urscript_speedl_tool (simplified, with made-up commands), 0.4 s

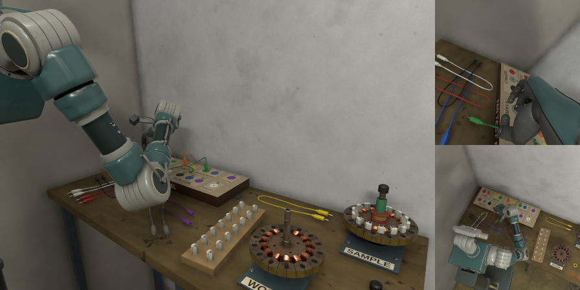R -266 315 955, -17 98 5, -54 -13 83, 12, tips 17 28 106, 17 66 108, 6 43 74, -10 40 66, -21 39 60. Base. Camera 439, -1 28 96, 100 3 0

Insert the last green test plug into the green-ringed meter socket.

speedl(in_tool([-0.013, -0.013, 0.100, -0.02, 0.00, 0.00]), a=5)
rq_move(222)
set_thumb([0.000, 0.000, 0.000])
set_index([0.000, 0.000, 0.000])
set_middle([0.000, 0.000, 0.000])
set_ring([0.000, 0.000, 0.000])
set_little([0.000, 0.000, 0.000])
set_base([0.000, 0.000, 0.000])
